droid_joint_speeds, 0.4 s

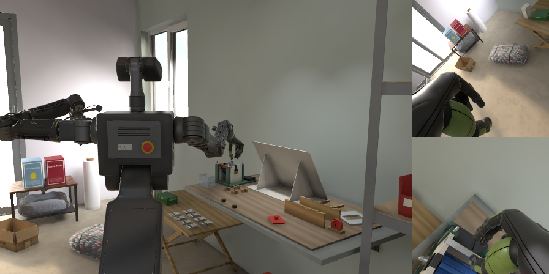R joints 62 19 1 45 -12 -76 36, 677 -465 162, 5 1 -100, 63 -78 2, 21, tips 15 29 124, 24 65 125, 6 65 126, -10 40 66, -21 39 59. L joints 86 88 -56 144 78 -97 71, 330 329 309, 0 0 -100, -94 -34 -1, 9, tips 15 -29 124, 15 -64 125, 7 -44 74, -10 -40 66, -22 -39 60. Torso joints 423. Base. Camera -1374 -224 571, 99 -3 -14, -3 -100 0

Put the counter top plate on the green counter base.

[-0.19, -0.15, 0.31, 0.46, -0.42, -0.36, 0.11, 0.79, 0.000, 0.000, 0.000, 0.000, 0.000, 0.000, 0.000, 0.000, 0.000, 0.000, 0.000, 0.000, 0.000, 0.000, 0.000, 0.00, 0.00, 0.00, 0.00, 0.00, 0.00, 0.00, 0.90, 0.000, 0.000, 0.000, 0.000, 0.000, 0.000, 0.000, 0.000, 0.000, 0.000, 0.000, 0.000, 0.000, 0.000, 0.000, -0.001, 0.000, 0.000, 0.000]
